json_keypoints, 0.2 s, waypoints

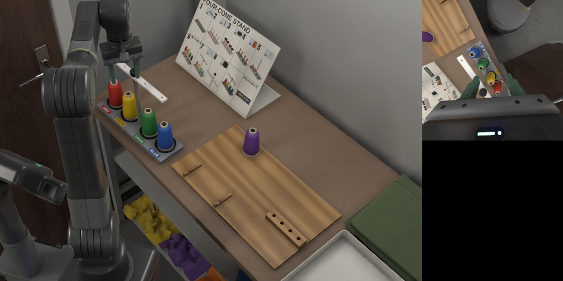R 505 81 331, 0 0 -100, -58 81 0, 60. Base. Camera -595 -490 1469, 63 18 -76, 28 -96 1
{"arm": {"points": [504.5, 80.7, 451.4, 527.8, 48.2, 331.4, 481.4, 113.0, 331.4]}, "base": [0.0, 0.0, 0.000]}

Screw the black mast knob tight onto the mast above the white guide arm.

{"done": true}
